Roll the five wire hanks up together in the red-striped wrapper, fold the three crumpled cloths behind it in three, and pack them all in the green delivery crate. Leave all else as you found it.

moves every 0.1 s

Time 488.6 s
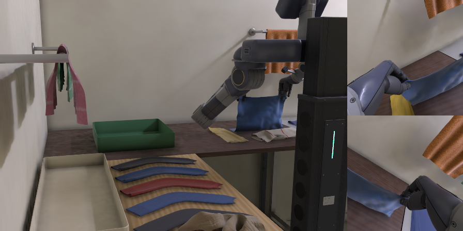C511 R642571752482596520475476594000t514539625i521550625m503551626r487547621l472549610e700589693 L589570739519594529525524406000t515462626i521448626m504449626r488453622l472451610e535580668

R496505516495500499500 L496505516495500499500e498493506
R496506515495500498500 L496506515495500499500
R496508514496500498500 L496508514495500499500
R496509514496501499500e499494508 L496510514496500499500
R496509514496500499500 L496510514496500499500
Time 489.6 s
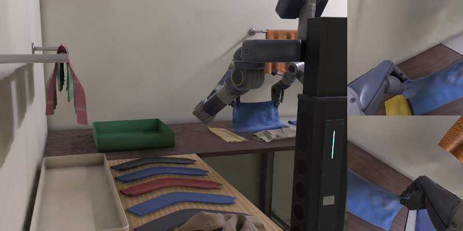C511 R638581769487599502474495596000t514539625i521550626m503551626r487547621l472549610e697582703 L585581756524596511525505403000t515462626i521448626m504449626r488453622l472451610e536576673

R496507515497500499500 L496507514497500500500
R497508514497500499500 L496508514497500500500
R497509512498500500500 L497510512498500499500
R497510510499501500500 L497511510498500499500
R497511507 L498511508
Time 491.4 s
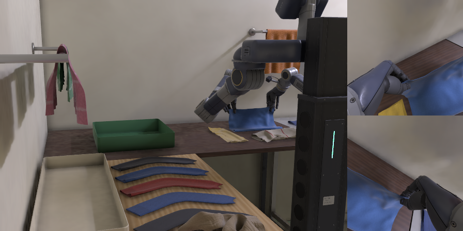C511 R635592780488599498474499597000t514539625i521550626m503551626r487547621l472549610e693581705 L582591767525597507525501403000t515462626i521448626m504449626r488453622l472451610e539575676

R499507507502500501500e501499500 L498506507502500500500
R499507505502500501500 L497507506502500500500
R501505498504500501500 L499505499504500501500
R502502491507500501500 L501502491507500502500
R503501487508500502500 L503500488508500502500
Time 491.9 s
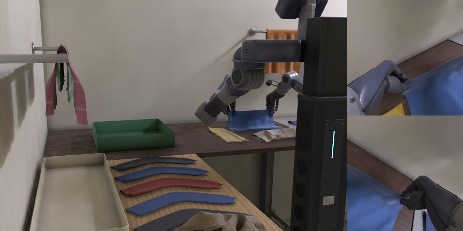C511 R635595782486599505474492596000t514539625i521550626m503551626r487547621l472549610e694584702 L581595769523596514525508404000t515462626i521448626m504449626r488453622l472451610e539578673

R503501487507500502500 L503501487508500502500
R503502488507500502500 L503501488507500502500
R503502488508500502500 L503502488507500502500
R503503486508500502500 L503503487508500502500
R503504485508500502500 L503504485509500502500
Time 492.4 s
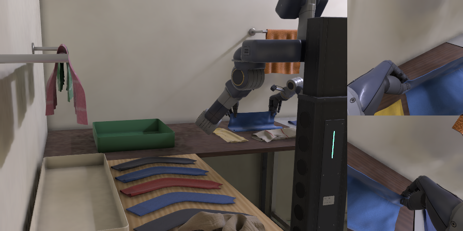C511 R637597776483597518475478594000t514539625i521550626m503551626r487547621l472549610e696594689 L583596763519594526525521405000t515462626i521448626m504449626r488453622l472451610e539587664

R504504485509500502500 L503504485509500502500e501515478
R504504486509500502500 L503504486509500502500
R503505486508500502500 L503504486509500502500
R503505486508500502500 L503505486508500502500
R503505487508500502500 L503505487508500502500
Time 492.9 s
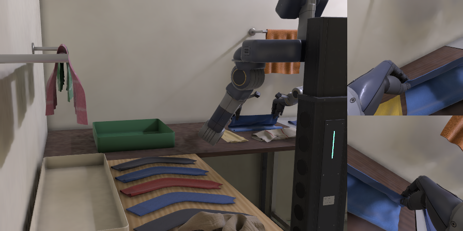C511 R638599769479592533476463590000t514539625i521550626m503551626r487547621l472549610e692603671 L585598756516589542523538411000t515462626i521448626m504450626r488453622l472451610e542596650

R503505489507500502500 L503505488507500502500
R503506489507500502500 L502506489507500502500
R503506489507500502500 L502506490507500502500
R502506489507500502500 L502506489506500501500
R502506489506500502500 L503505489506500501500
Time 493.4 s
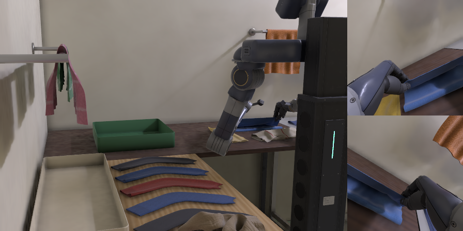C511 R640602763475585546478449583000t514539625i521550626m503551626r487547621l472549610e680607652 L586602751513583554522551417000t515462626i521448626m504450626r488453622l472451610e549603637

R502507491505500501500 L502506491506500502500e516508477
R502507492505500501500 L502508492505500502500
R502508493504500501500 L502509493504500501500
R503508493504500501500e476496482 L502509492503500501500
R502508493504500501500e477495484 L502509492503500501500
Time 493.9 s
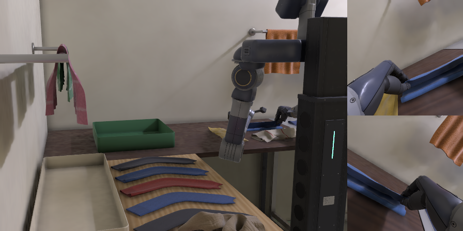C511 R641606760473580553479441578000t514539625i521550626m503551626r487547621l472549610e666606640 L587606747510578561520559422000t515462626i521448626m504450626r488453622l472451610e561607625

R502508493503500501500 L502507493503500501500
R502505495502500500500 L501503496503500500500
hold
R500500499 L500500499500500500500
hold
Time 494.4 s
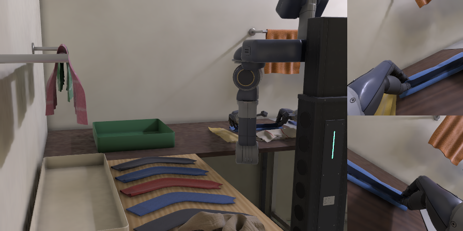C511 R641608758473578556480438576000t514539625i521550626m503551626r487547621l472549610e662605636 L588608745510576564520562424000t515462626i521448626m504450625r488453622l472451610e573607618

hold
hold
hold
R499497504 L499497503e474500510
R498494509 L498494507e453497521
R497492511 L497493509e458495522
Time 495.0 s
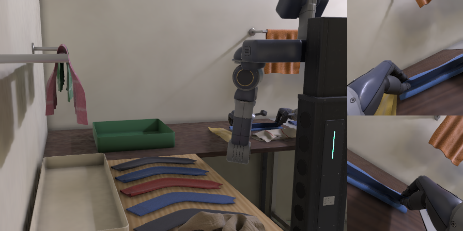C511 R641608759473578556480438576000t514539625i521550626m503551626r487547621l472549610e664606638 L587607746510576564520562424000t515462626i521448626m504450625r488453622l472451610e563607623

R497493510 L497494508e474495518
R498496508501500501500 L498496507501500500500
R499499506 L499499507
R498501506502500500500 L499501506502500500500
R498501507502500500500 L498501506502500501500
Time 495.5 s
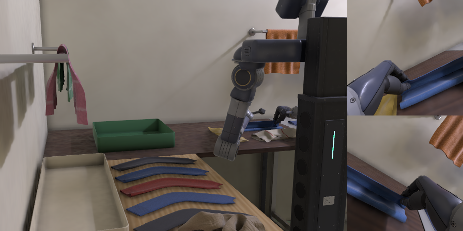C511 R639606765473577557480437575000t514539625i521550626m503551626r487547621l472549610e671607644 L586605751510575565520563425000t515462626i521448626m504450625r488453622l472451610e555605629

R498502506502500501500 L498501506
R499502505 L498502505501500500500
R500502500501500500500 L499503500
R501503494 L502503494501500500500
R502503491 L502503491
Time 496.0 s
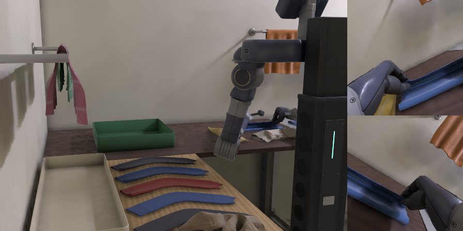C511 R639608766472576559480436574000t514539625i521550626m503551626r487547621l472549610e672607644 L586607753509574566520564426000t515462626i521448626m504450625r488453622l472451610e556605629

R503503491 L502503491
hold
hold
hold
hold
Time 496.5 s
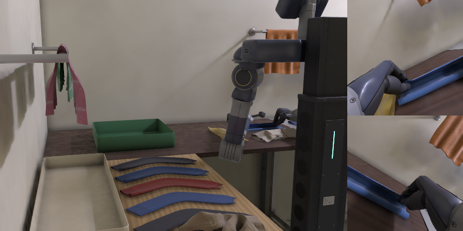C511 R640609764472576559480436574000t514539625i521550626m503551626r487547621l472549610e668607641 L586608751509574567520564426000t515462626i521448626m504450625r488453622l472451610e559606626

hold
R501498498 L501499498
Rt502515494i499494497m501499498r500504501l499504500 L501498497t501484494i500508497m500501498r499496500l500497500
R500497498t502502498i499504500m501506500r500508500l499509500 Lt501497498i500496500m500493500r499489501l499492500
R500497497t501493499i500511500m501510500r500512500l500514500 L500498498t500505499i500489501m500489500r500486500l500487500
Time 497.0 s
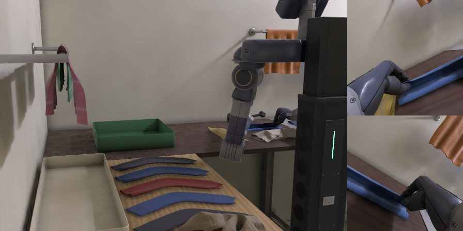C511 R640608764472576559480436574000t513538625i521551626m504555625r487552622l472555610e668607641 L586607750509574567520564426001t515461625i521446626m504445625r487446622l472446609e560606625

R501497497t502493499i500513500m500510500l500510500 L500498498t500507499i499489499m500490500
R501497497t501493500i500514500m500506500r500508500l500506500 L500498497r500494499
R501498495i500505499r500505500l501503500 L501498494i500498499l500496500
R502498493 L502498492r500499500
R502498491 L502498491e509501491
